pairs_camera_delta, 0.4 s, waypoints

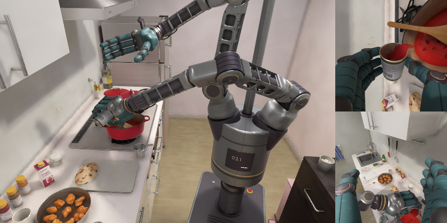R -227 -282 1108, -61 58 -54, -78 -30 56, 202, tips 0 -119 232, 37 116 235, 0 116 235, -37 116 235. L -378 25 1349, -72 24 65, 57 73 37, 68, tips 0 55 232, 37 -38 234, 0 -41 234, -37 -39 234. Camera 1763, 0 -87 -49

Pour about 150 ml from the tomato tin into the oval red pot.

R: position x=+0 y=+0 z=+0 thumb thumb_x=+0 thumb_y=+0 thumb_z=+0 index index_x=+0 index_y=+0 index_z=+0 middle middle_x=+0 middle_y=+0 middle_z=+0 ring ring_x=+0 ring_y=+0 ring_z=+0 | L: position x=-1 y=-3 z=+3 rotation rx=-5.7 ry=+1.8 rz=+5.3 grip=-15 thumb thumb_x=+0 thumb_y=-14 thumb_z=-2 index index_x=+0 index_y=+6 index_z=-1 middle middle_x=+0 middle_y=+7 middle_z=-2 ring ring_x=+0 ring_y=+7 ring_z=-1
